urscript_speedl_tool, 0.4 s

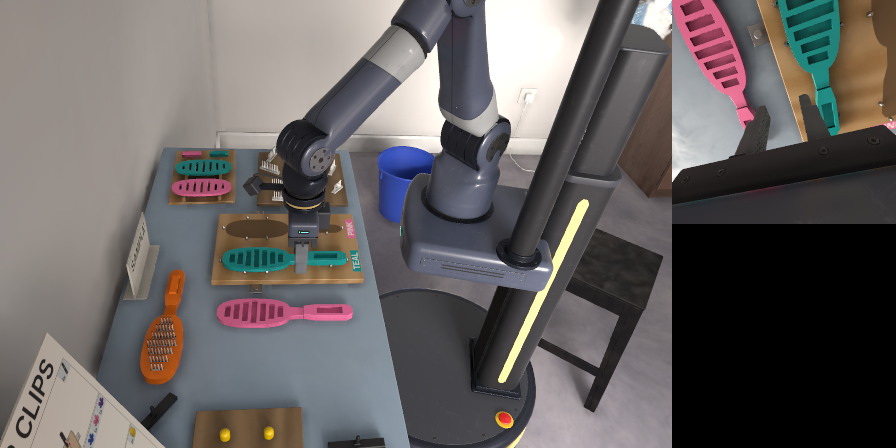R -14 645 691, 0 100 0, -8 0 100, 37. Base. Camera 717, 5 63 77, 100 -8 0

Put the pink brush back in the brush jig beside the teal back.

speedl(in_tool([-0.002, -0.149, 0.070, 0.00, -0.02, 0.04]), a=5)
rq_move(168)
set_base([0.000, 0.000, 0.000])
